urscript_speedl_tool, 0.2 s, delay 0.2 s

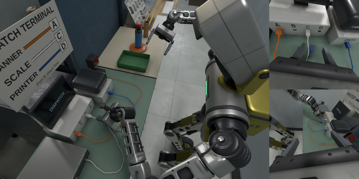R 129 511 711, -46 49 -74, -87 -42 26, 110. L -168 704 390, -65 67 37, 49 0 87, 58. Base. Camera 778, 0 78 62, 100 0 0

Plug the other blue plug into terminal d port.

speedl(in_tool([0.000, 0.000, 0.000, 0.00, 0.00, 0.00]), a=5) # right
rq_move(0) # right
speedl(in_tool([-0.031, -0.007, 0.076, -0.26, -0.11, 0.26]), a=5) # left
rq_move(179) # left
set_base([0.000, 0.000, 0.00])
